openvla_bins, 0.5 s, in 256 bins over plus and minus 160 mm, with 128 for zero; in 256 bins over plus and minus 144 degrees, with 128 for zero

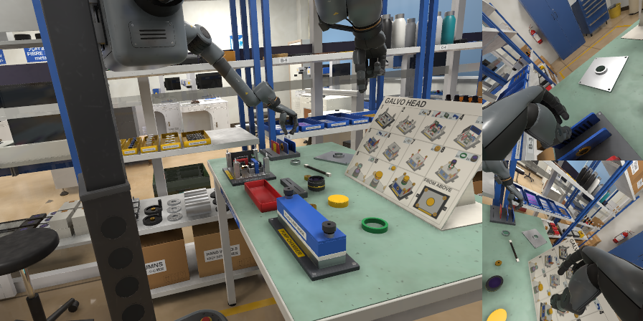R 324 -196 785, 8 96 27, 58 -26 77, 23, tips 17 19 124, 26 73 125, 6 44 75, -13 40 67. L 221 -133 1383, 8 96 26, -97 14 -20, 12, tips 17 -33 123, 25 -61 125, 6 -61 124, -13 -40 66. Base. Camera 377, -8 -96 -28

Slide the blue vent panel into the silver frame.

128 128 128 128 128 128 60 128 128 128 128 128 128 128 128 128 128 128 128 131 157 141 129 128 128 32 128 128 128 128 128 128 128 128 128 128 128 128 128 128 128
